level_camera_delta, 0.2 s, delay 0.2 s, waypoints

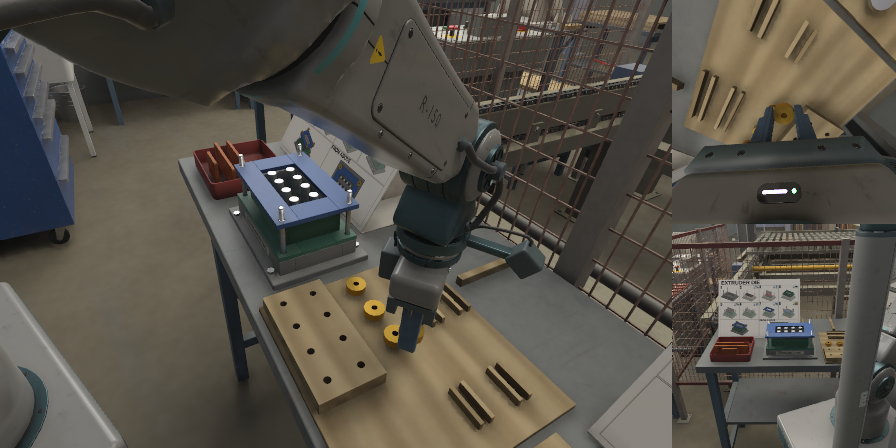R 102 368 315, 0 100 0, -40 0 -92, 29. Base. Camera 427, 2 57 82, 100 -3 0

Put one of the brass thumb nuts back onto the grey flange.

R424446566499462500490 B500500500
